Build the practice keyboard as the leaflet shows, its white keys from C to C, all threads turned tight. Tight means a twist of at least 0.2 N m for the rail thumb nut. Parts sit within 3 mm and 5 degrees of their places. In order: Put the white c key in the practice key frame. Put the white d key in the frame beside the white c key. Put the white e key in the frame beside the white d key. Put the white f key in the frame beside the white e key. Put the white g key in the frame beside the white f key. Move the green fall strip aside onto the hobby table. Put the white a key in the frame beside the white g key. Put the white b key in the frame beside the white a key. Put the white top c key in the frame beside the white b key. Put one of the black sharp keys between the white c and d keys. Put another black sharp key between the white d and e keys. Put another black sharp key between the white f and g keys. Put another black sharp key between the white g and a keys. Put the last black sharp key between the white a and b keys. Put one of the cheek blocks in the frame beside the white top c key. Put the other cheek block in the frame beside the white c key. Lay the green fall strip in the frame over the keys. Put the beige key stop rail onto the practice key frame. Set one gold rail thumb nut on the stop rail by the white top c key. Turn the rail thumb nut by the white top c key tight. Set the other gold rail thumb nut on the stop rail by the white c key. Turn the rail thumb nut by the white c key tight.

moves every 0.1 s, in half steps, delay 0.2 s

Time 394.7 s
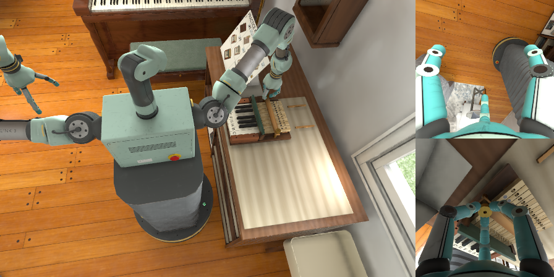C562 R593747453500600500537500407020t500483645i516509645m484509645e566627429 L337696401500600500564500577142t500582647i571459647m429459647e316667341

R501498497500648500500
R501498497501654502500
R501498497502654499500
R501498497502656499500
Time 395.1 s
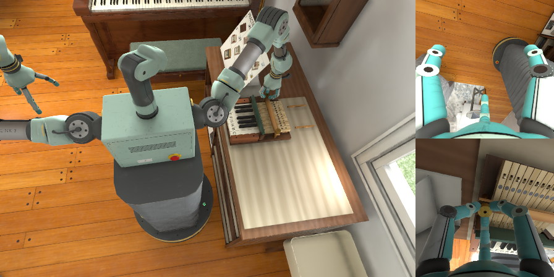C562 R593747453500600500473500404020t500483645i516508645m485509645e562627433 L337696401500600500564500577142t500582647i571459647m429459647e316667341

R501498497500656500500t500522488m527483480
R499498498500656500500
R499498498500656500500
R499498498502656499500e437546550
